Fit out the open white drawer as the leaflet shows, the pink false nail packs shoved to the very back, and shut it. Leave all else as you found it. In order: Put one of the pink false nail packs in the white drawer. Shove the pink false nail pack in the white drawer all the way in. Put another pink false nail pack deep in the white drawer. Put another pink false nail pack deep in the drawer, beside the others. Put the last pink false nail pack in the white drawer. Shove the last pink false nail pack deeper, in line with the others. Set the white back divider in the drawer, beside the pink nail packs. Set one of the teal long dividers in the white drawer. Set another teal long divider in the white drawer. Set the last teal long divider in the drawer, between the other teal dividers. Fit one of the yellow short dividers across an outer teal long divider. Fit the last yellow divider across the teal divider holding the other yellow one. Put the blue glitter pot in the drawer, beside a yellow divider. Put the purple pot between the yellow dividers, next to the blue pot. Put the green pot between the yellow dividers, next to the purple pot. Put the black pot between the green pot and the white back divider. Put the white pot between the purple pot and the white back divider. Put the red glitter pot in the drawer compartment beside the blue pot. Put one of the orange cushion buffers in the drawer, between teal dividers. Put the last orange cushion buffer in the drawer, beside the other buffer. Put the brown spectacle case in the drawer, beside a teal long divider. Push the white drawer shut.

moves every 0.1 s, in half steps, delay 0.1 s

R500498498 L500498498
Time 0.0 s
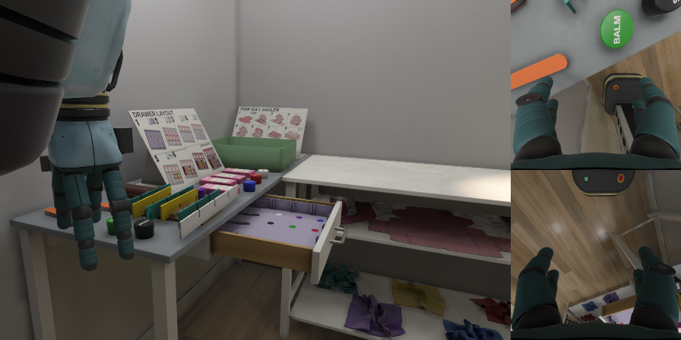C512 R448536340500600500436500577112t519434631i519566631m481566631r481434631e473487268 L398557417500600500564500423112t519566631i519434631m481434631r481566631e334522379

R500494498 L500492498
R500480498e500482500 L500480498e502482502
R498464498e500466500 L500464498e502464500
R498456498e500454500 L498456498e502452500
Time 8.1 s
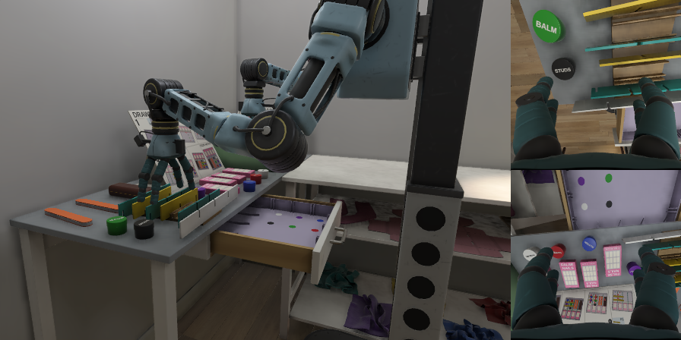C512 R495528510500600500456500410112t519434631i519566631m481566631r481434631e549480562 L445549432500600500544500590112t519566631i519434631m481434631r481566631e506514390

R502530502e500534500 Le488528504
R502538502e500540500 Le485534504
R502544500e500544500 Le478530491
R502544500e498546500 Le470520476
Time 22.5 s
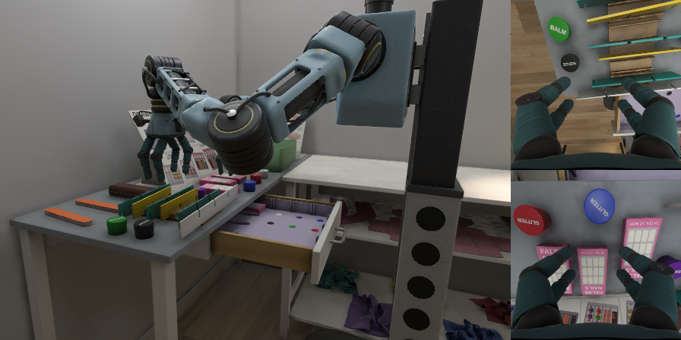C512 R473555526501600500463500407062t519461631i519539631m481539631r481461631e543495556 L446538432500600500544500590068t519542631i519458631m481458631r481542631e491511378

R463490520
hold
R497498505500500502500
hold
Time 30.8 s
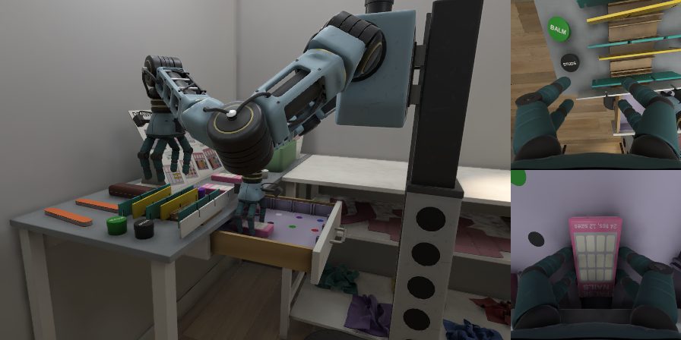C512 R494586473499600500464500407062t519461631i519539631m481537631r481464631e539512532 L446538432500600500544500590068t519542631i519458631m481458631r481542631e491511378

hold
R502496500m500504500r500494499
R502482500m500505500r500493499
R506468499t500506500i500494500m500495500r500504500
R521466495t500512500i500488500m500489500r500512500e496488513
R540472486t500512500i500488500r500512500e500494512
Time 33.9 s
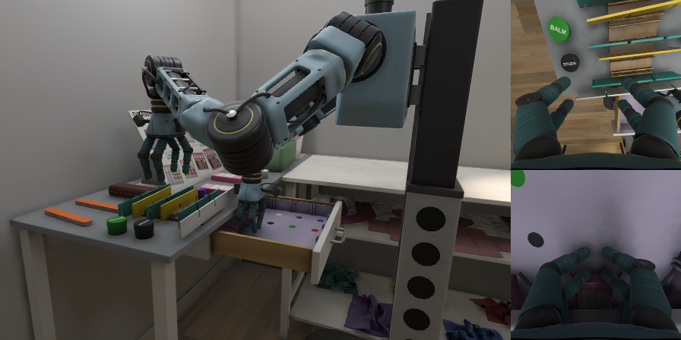C512 R494587473500600500463500407014t519485631i519515631m481515631r481485631e539512532 L446538432500600500544500590068t519542631i519458631m481458631r481542631e491511378

R521442493e491478520
R514414496
R508394501
R505386503
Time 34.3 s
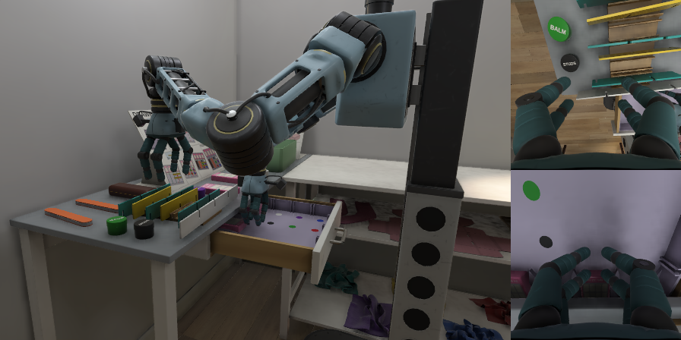C512 R497579472499600500463500407014t519485631i519515631m481515631r481485631e538510535 L446538432500600500544500590068t519542631i519458631m481458631r481542631e491511378

R500392512500512500500
R494406525500530500500t500494500i500505500m500506500r500495500
R484430551500562498500t500482500i500517500m500517500r500483500
R478454576500590498500t500474500i500526500m500526500r500474500
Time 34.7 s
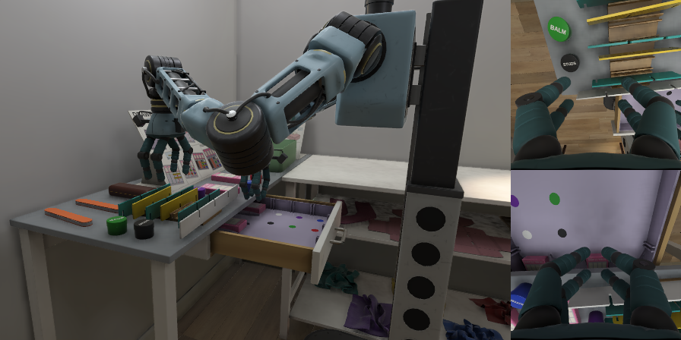C512 R497563473499600500460499408014t519485631i519515631m481515631r481485631e536504539 L446538432500600500544500590068t519542631i519458631m481458631r481542631e491511378

R471472596500614498500
R468482606502624500500
R467486611502630500500e533502543
R465488611502630500500r500497500e531500540
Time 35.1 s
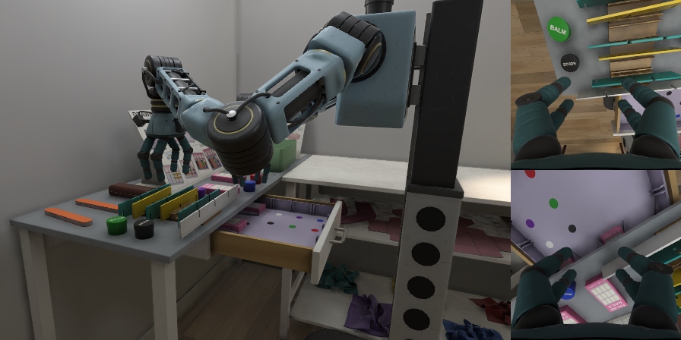C512 R492554487500600499414500448064t519459631i519539631m481539632r481461631e541504547 L446538432500600500544500590068t519542631i519458631m481458631r481542631e491511378

R467488611500632500500t500499500e530500536
R467488611500630500500i500501500
R467488611500632502500
R467488611502630500500
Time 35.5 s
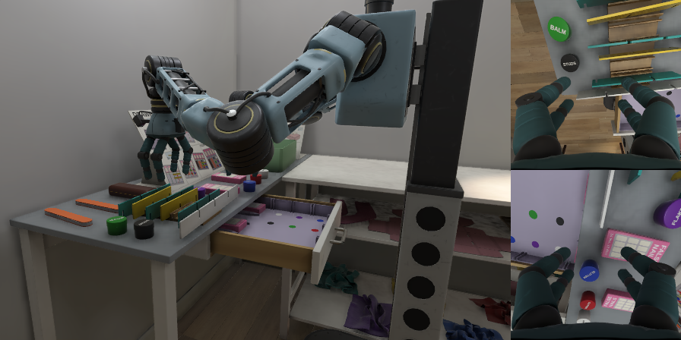C512 R487553504500600500401500513067t519458631i519541631m481542631r481458631e546504553 L446538432500600500544500590068t519542631i519458631m481458631r481542631e491511378

R467490611502632500500
R465488611502630500500
R465488611502630502500e504492512
R467488611502630502500e499490508
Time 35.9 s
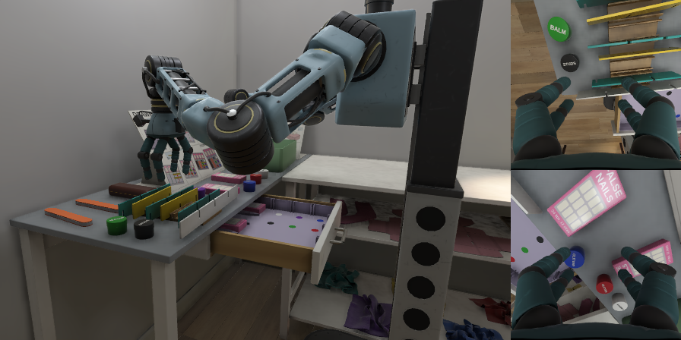C512 R480551525500600499446501584068t519458631i519542631m481542631r481458631e549505556 L446538432500600500544500590068t519542631i519458631m481458631r481542631e491511378

R467488609502630502500e495488505
R469494600500622502500e488490498
R477510572500590502500e491496495
R488528542502552500500
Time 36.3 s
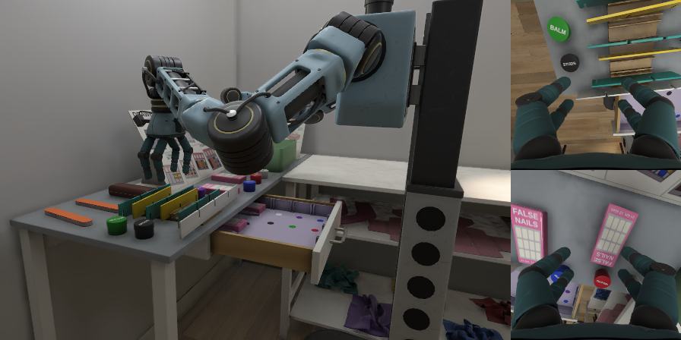C512 R475549541500600500509500600068t519458631i519542631m481542631r481458631e549503557 L446538432500600500544500590068t519542631i519458631m481458631r481542631e491511378

R497528519502522500500
hold
hold
R502500498500500502500
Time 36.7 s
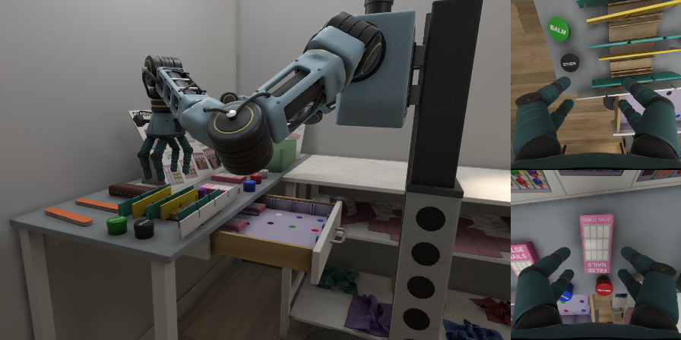C512 R472553549501600500541500591068t519458631i519542631m481542631r481458631e548504556 L446538432500600500544500590068t519542631i519458631m481458631r481542631e491511378

hold
hold
R502512502
R502526502
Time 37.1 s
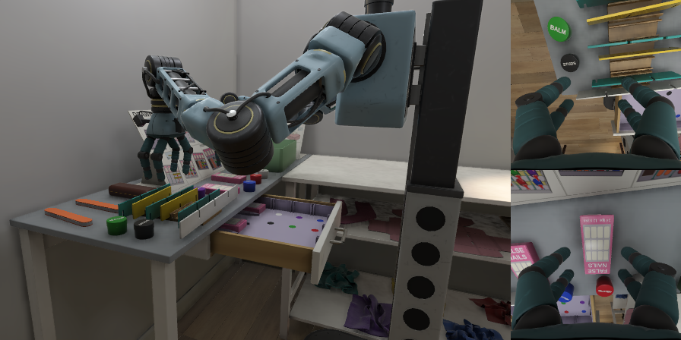C512 R472553549500600500541500591068t519458631i519542631m481542631r481458631e548504556 L446538432500600500544500590068t519542631i519458631m481458631r481542631e491511378

R503544504
R503554504500498500500i500499500m500499500r500501500
R503554504t500501500i500498500r500502500
R502546502t500500499i500499500m500500499r500501500
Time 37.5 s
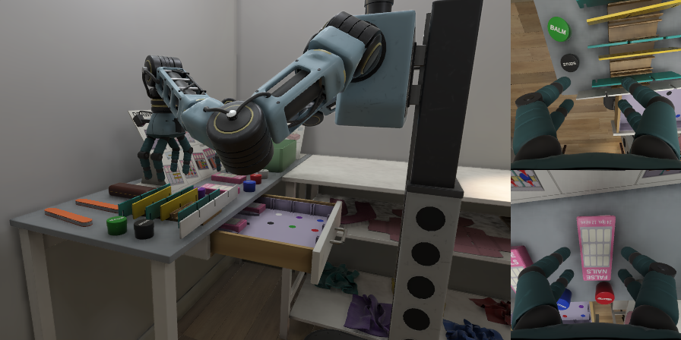C512 R472559549500600500540500591068t519458631i519542631m481542631r481458631e549506555 L446538432500600500544500590068t519542631i519458631m481458631r481542631e491511378

R504538499t500501500i500498500m500499500r500501500
R504532499t500504500i500495500m500496500r500504500
R504520499t500505500m500495500r500505500
Rt500505500i500495500m500495500
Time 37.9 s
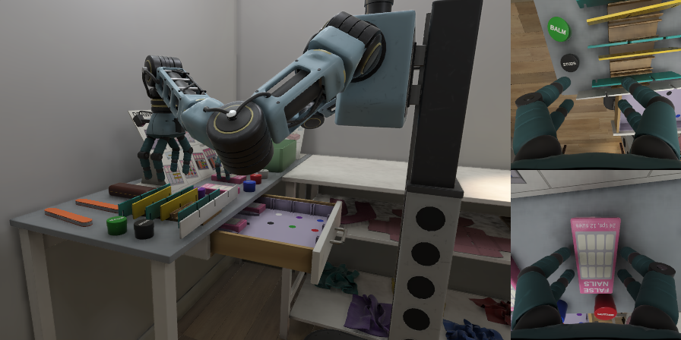C512 R472567549500600500540500592064t519459631i519540631m481540631r481460631e549508553 L446538432500600500544500590068t519542631i519458631m481458631r481542631e491511378

Rt500501500i500498500m500498500r500502500
R502500500t500501500i500498500m500498500r500502500
Rt500501500i500498500m500498500
R502496500
R502482500i500498500r500502500
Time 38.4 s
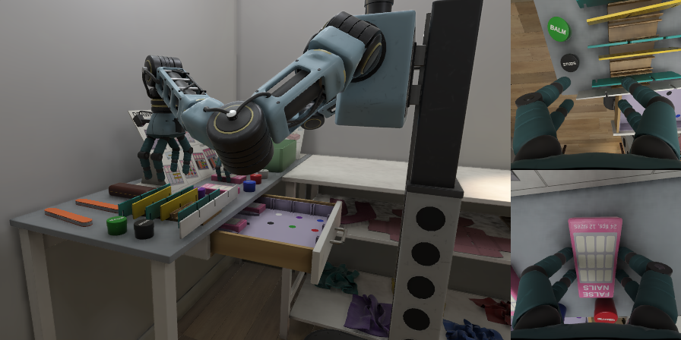C512 R472568549500600500540500592056t519463631i519536631m481536631r481464631e549508553 L446538432500600500544500590068t519542631i519458631m481458631r481542631e491511378

R502466500t500501500
R505448495500492502500i500498500
R510438488500480500500m500498500
R523448468500452500500t500501500e511486520
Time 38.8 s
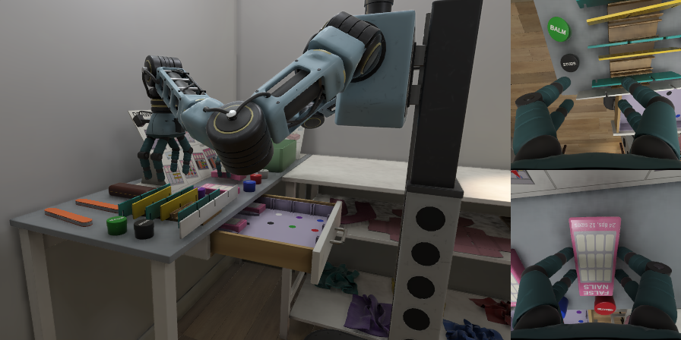C512 R472562549499600500538500593055t519464631i519535631m481536631r481464631e549507554 L446538432500600500544500590068t519542631i519458631m481458631r481542631e491511378

R538466447500422500500
R550484431500396500500t500502500r500502500
R556496420500382498500i500498500
R558500418500376498500
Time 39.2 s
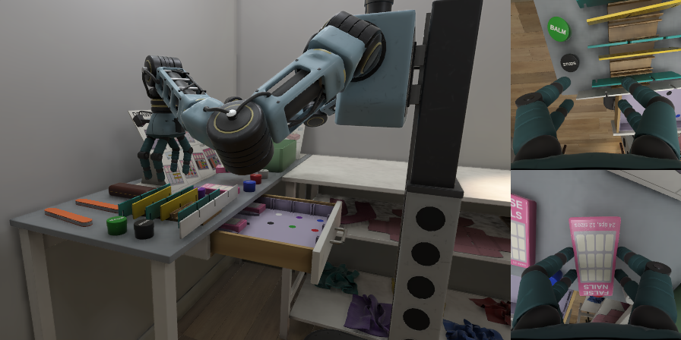C512 R478557540499600501493499600054t519465631i519535631m481535631r481465631e552506558 L446538432500600500544500590068t519542631i519458631m481458631r481542631e491511378

R558500416500374498500m500498500
R558500416500374498500r500502500e510496511
R558500416500374498500e506494509
R558500416500374498500e501492506
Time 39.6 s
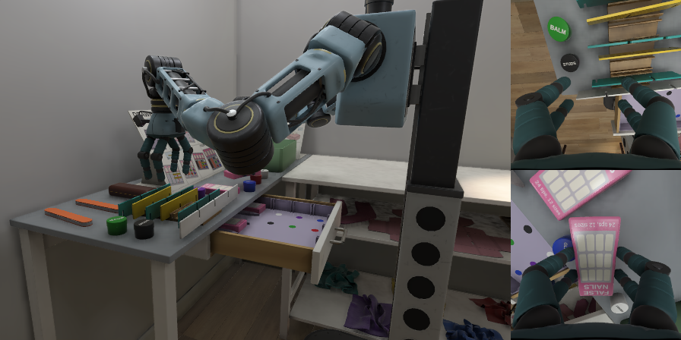C512 R487557526499600501429499570052t519465631i519534631m481534631r481465631e556507560 L446538432500600500544500590068t519542631i519458631m481458631r481542631e491511378

R558500416500374498500e496494503
R558500416500374498500
R560502416500374498500
R558502416498374498500
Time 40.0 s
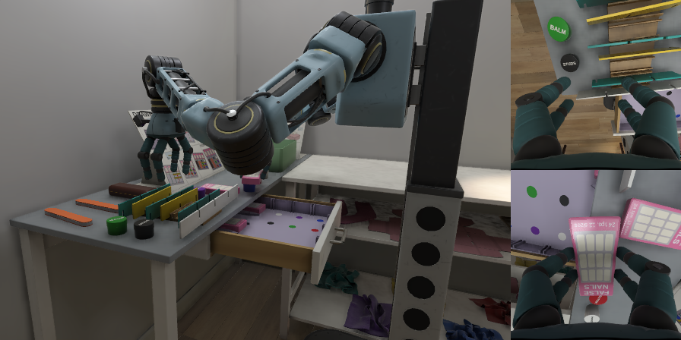C512 R496557512499600501400499504052t519465631i519534631m481534631r481466631e555506561 L446538432500600500544500590068t519542631i519458631m481458631r481542631e491511378

R558500416498374498500
R558500416500374498500
R556502420500378498500
R548516430500394498500
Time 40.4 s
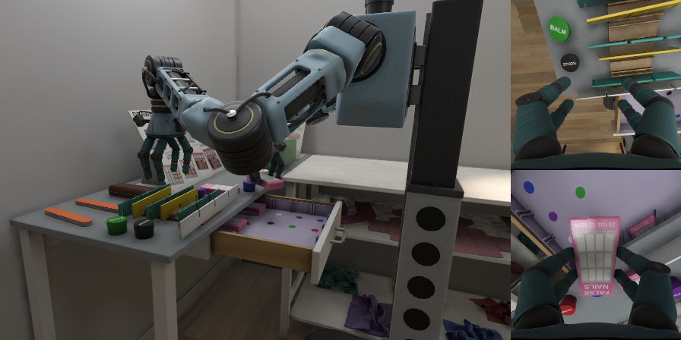C512 R506557498499600501423500436052t519465631i519534631m481534631r481466631e553505559 L446538432500600500544500590068t519542631i519458631m481458631r481542631e491511378

R540536445500416498500e481502481
R527562465500446500500
R515580481498470500500
R507580493
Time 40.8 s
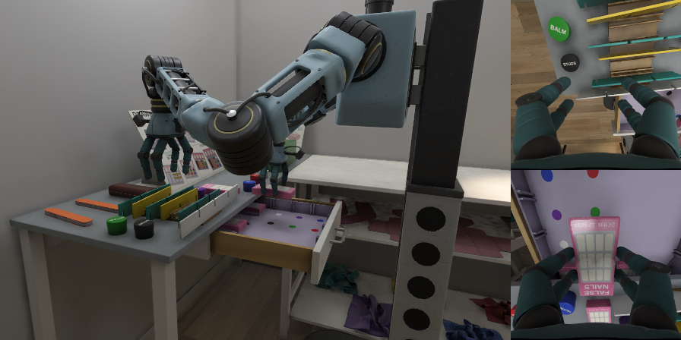C512 R511562489500600501459501409052t519465631i519534631m481534631r481466631e549506555 L446538432500600500544500590068t519542631i519458631m481458631r481542631e491511378

R504564499
R502538502
hold
hold
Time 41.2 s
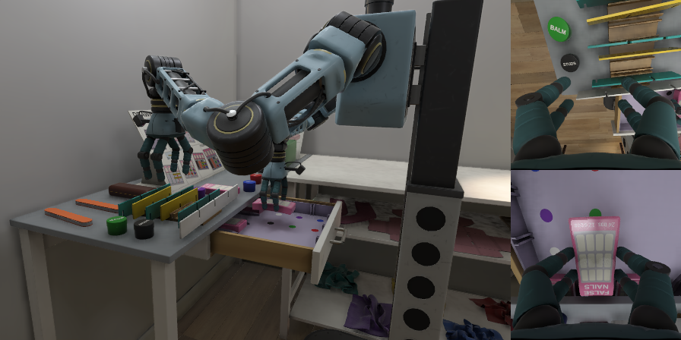C512 R512574488500600500464500407052t519465631i519534631m481534631r481466631e550509553 L446538432500600500544500590068t519542631i519458631m481458631r481542631e491511378

hold
hold
R502512500
R500524502
R498542502
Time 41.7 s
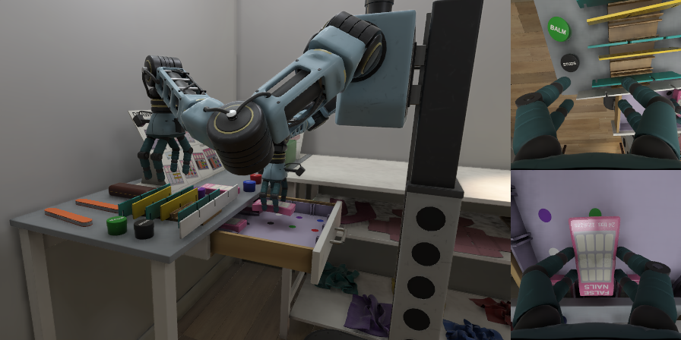C512 R512576488500600500463500407052t519465631i519534631m481534631r481466631e551510553 L446538432500600500544500590068t519542631i519458631m481458631r481542631e491511378

R495550505
R485546506
R475534510
R470522513
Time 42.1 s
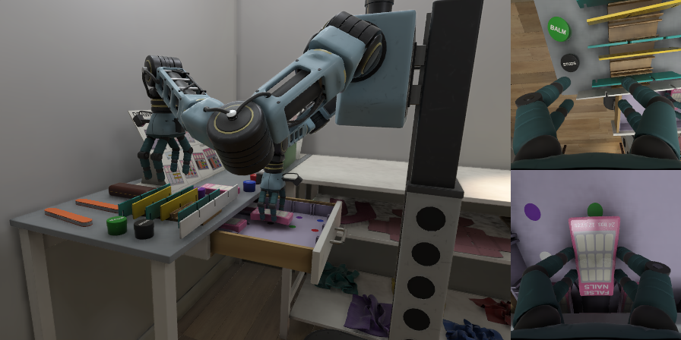C512 R510583489500600500463500407052t519465631i519534631m481534631r481466631e551512552 L446538432500600500544500590068t519542631i519458631m481458631r481542631e491511378

R466514516
R468508515
R472506513m500499500
R481504509t500499500i500501500m500501500r500499500
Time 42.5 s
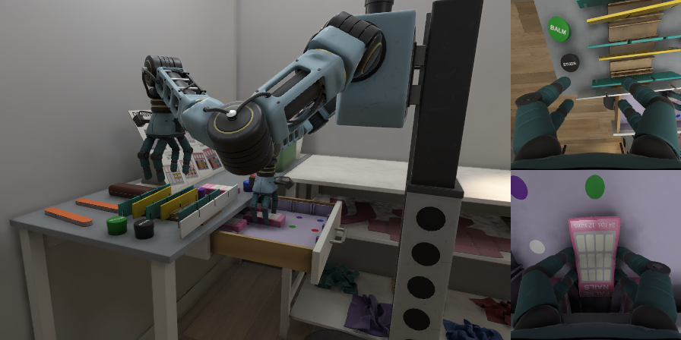C512 R504586491500600500463500407052t519465631i519534631m481534631r481466631e550512550 L446538432500600500544500590068t519542631i519458631m481458631r481542631e491511378

Rt500497500i500504500m500504500r500497500
Rt500495500i500506500m500505500r500495500
Rm500505500r500495500
Rm500506500
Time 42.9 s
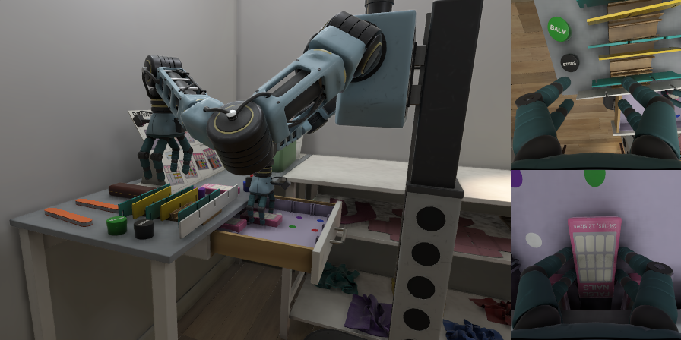C512 R502587492500600500463500407059t519462631i519538631m481535631r481463632e549512549 L446538432500600500544500590068t519542631i519458631m481458631r481542631e491511378

Rm500506500
Rm500507500
R502496500m500508500r500496500
R502482500m500509499r500496499
R506468499t500506500i500494500m500496500r500505500
R521466493t500512500i500488500m500489500r500511500
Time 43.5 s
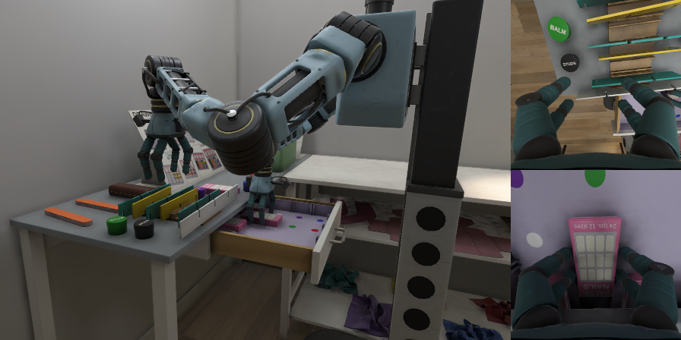C512 R502586492500600500463500407063t519460631i519539631m481537631r481462631e549512550 L446538432500600500544500590068t519542631i519458631m481458631r481542631e491511378

R538474486t500512500m500488500r500512500
R555484479t500512500i500488500m500488500r500512500e507500509
R565492476t500512500i500487500m500488500r500512500
R571498475t500512500i500487500m500488500r500513500
